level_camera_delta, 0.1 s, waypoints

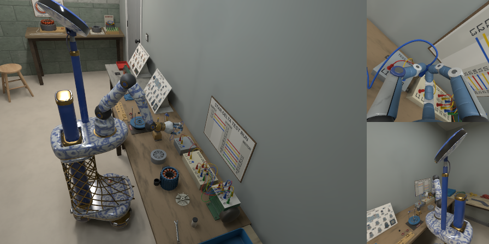R 105 1065 1369, 84 33 43, 52 -28 -81, 4, tips 0 -13 145, 6 6 143, -5 7 143. Base. Camera 1302, 7 59 80, 99 -11 0

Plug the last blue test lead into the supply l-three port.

R539580499519493493509t500522486i479485482m521484482 B500500500
